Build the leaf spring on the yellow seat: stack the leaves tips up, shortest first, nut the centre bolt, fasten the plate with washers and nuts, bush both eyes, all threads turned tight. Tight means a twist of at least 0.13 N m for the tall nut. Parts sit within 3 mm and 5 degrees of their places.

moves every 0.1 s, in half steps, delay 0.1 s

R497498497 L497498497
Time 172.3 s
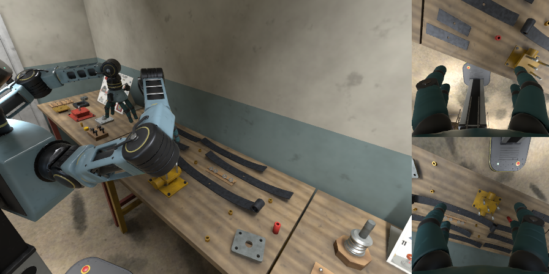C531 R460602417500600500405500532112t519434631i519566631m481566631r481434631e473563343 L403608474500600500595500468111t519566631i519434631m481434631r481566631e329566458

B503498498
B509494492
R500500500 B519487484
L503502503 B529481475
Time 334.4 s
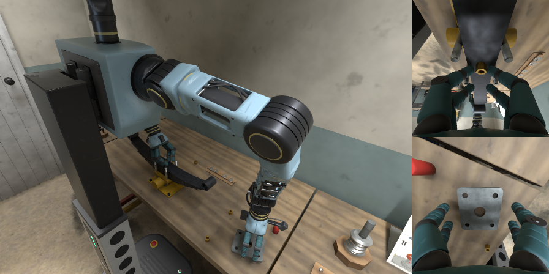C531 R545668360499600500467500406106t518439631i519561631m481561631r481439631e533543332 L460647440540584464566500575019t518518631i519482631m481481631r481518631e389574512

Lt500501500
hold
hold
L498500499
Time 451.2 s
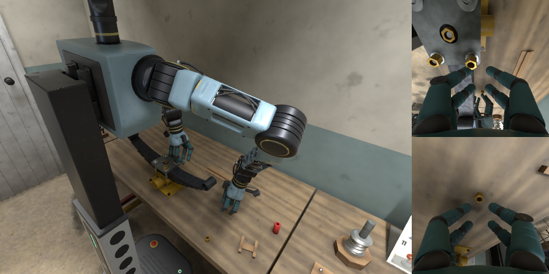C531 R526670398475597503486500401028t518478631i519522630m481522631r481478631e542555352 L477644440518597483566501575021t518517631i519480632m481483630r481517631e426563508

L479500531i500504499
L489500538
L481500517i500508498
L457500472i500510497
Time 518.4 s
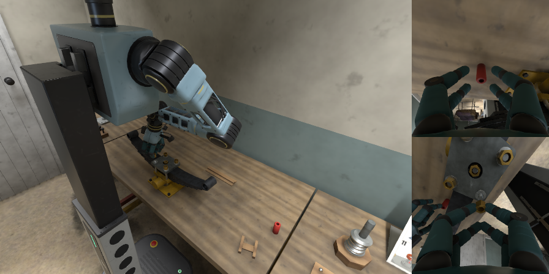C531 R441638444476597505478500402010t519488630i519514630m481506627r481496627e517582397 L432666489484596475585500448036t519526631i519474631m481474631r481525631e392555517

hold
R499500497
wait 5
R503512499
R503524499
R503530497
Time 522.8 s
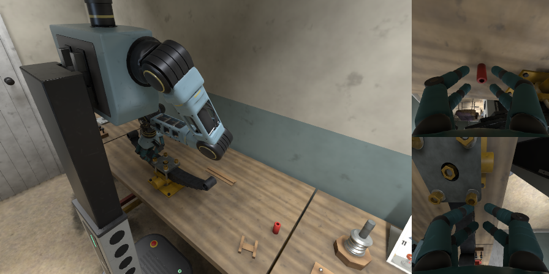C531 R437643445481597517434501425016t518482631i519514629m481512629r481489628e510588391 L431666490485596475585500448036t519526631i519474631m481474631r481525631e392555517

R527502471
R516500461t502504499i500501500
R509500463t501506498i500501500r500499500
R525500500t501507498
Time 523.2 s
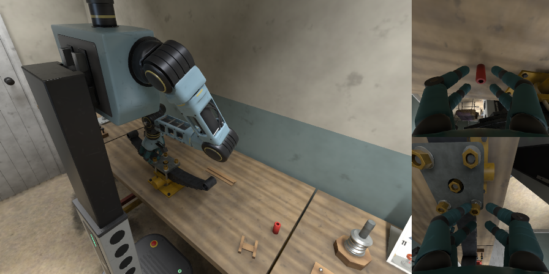C531 R442644442482597517434500425023t518478632i519517631m481516630r481485630e513587387 L432666490484595475585500448036t519526631i519474631m481474631r481525631e393555517

R546500544t500507498
R539500554t500501500r500499500
R511500536t499498501i500501500m500502501r500498501
R485500514r500498501
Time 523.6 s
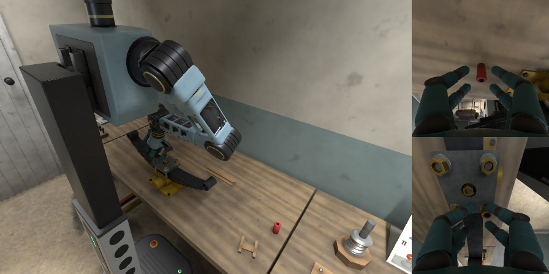C531 R447644446482597516434500425017t519485630i519518631m481516630r481484630e516586387 L431666489485596475585500448036t519526631i519474631m481474631r481525631e392555517

R472498507
R468498514t500499500
R473498524i500498500r500499500
R481500536
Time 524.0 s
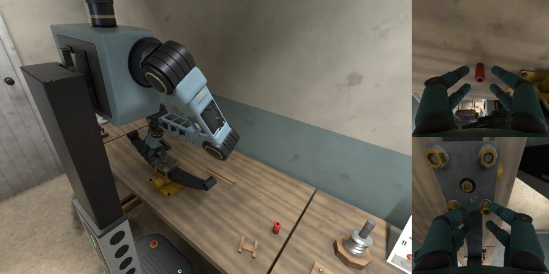C531 R444644447482597516434500425025t518482631i519523632m481518631r481483631e514587390 L432665489484596475585500448036t519526631i519474631m481474631r481525631e392555517

R489500532i500493499
R472500497i500491498
R452498454i500490498
R462498445i500492498
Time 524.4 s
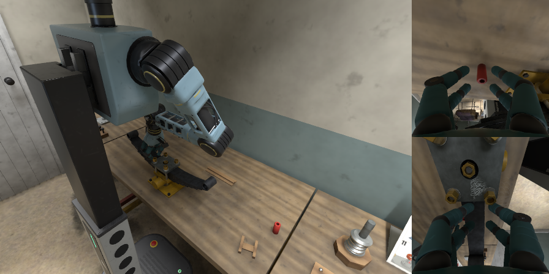C531 R441644451482597516434500425021t519482631i519519631m481518631r481482631e511587393 L431666490485595475585500448036t519526631i519474631m481474631r481525631e392555517

R488498460i500499500
R515500482i500502500
R527502488i500503501
R527502482
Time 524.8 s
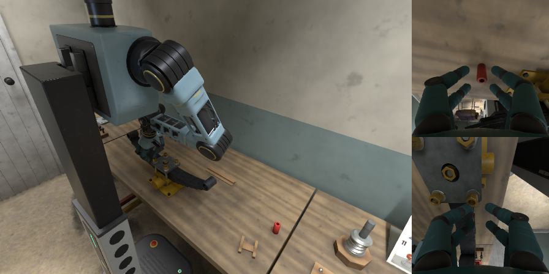C531 R438644445482597517434501425021t518479632i519516631m481518631r481482631e510589390 L431666490485596475585500448036t519526631i519474631m481474631r481525631e392555517

R522500472t501503499i500502500
R513500462t501504499i500501500
R509500463t501506499
R528500499e523486500
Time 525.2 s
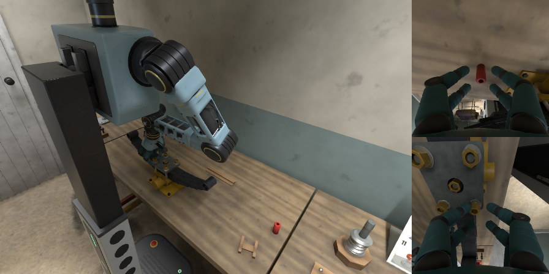C531 R442644442482597517434501425025t519478632i519518631m481518631r481482631e513588387 L432666490484595475585500448036t519526631i519474631m481474631r481525631e392555517

R547500542t500507498
R539500552t500502499
R511500536t500499500m500501500
R485500514t500497501
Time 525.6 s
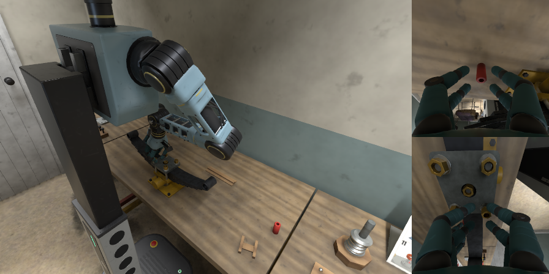C531 R447644446482597516434500425018t519484630i519518631m481518631r481482631e516585388 L432666489485596475585500448036t519526631i519474631m481474631r481525631e392555517

R471498505
R468498512
R473498524
R483500536
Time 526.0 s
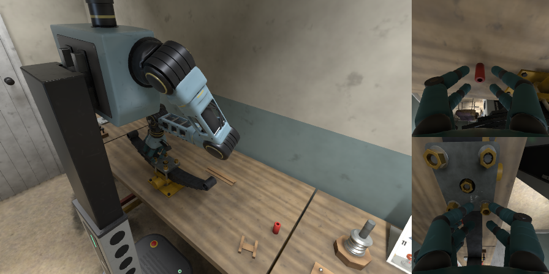C531 R444644447482597516434500425025t519482631i519523632m481519631r481482631e514586390 L432665489484596475585500448036t519526631i519474631m481474631r481525631e392555517

R488500534i500493499
R470500496i500491498
R451500453i500490498
R462500445
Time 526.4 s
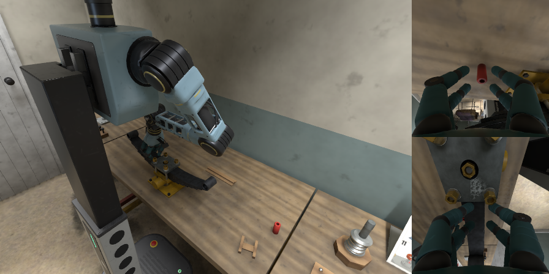C531 R441644450482597516434500425022t519482631i519519631m481519631r481482631e511587394 L431666490485595475585500448036t519526631i519474631m481474631r481525631e392555517

R490498461i500499500
R517500482i500502500
R527500488
R527500482t500503499
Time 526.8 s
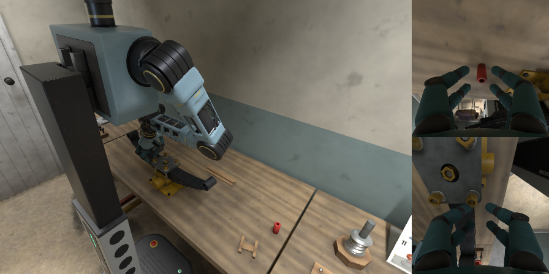C531 R438644445482597517434500425022t518479632i519517631m481519631r481482631e510588391 L431666490485596475585500448036t519526631i519474631m481474631r481525631e392555517

R522500472t500504499
R513500462
R509500463t501506498
R527500501t501507498
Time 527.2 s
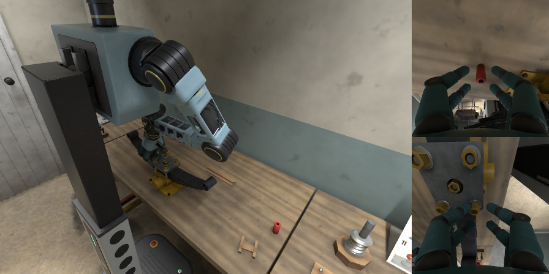C531 R442644441482597517434500425025t518478632i519518631m481519631r481482631e513587387 L432666490484595475585500448036t519526631i519474631m481474631r481525631e392555517

R549500542t500507498
R539500552t500502499
R512500534t500498500
R483500513t500497501
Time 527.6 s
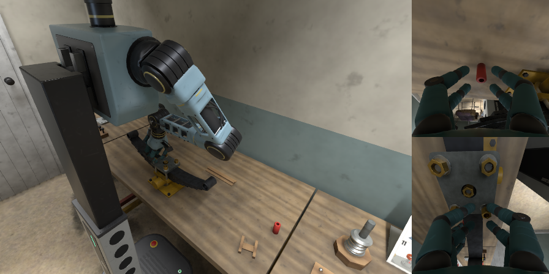C531 R447644446482597516434500425018t519484630i519518631m481519631r481482631e516586387 L431666489485596475585500448036t519526631i519474631m481474631r481525631e392555517

R473500505
R469498515
R473498524
R481500538i500497500
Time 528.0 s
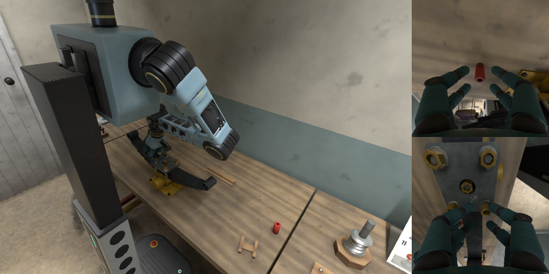C531 R445644447482597516434500425025t519481631i519523632m481519631r481482631e514587390 L432665489484596475585500448036t519526631i519474631m481474631r481525631e392555517

R488500534i500494499e490498528
R472500497i500491499
R451498453i500490498
R448498442i500492498
